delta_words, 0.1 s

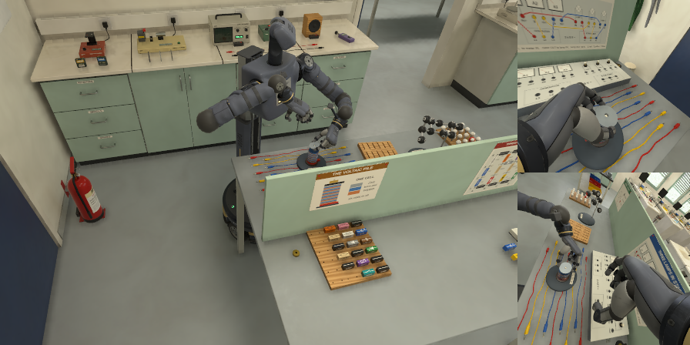R 203 889 1238, 1 99 11, 99 0 -13, 40, tips 15 9 116, 15 85 117, 7 43 74, -10 40 66, -22 39 60. L 321 1107 1338, -72 70 -3, -4 0 100, 29, tips 15 -16 124, 15 -76 126, 6 -45 64, -10 -42 58, -21 -41 52. Base. Camera 1238, 2 70 71, 100 -3 0

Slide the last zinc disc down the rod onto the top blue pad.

R right 0 open 1t500500500i500501501m500500500r500500500l500500500 L down 1 away 1 close 15t500493499i500508499m500500500r500500500l500500500 B500500500
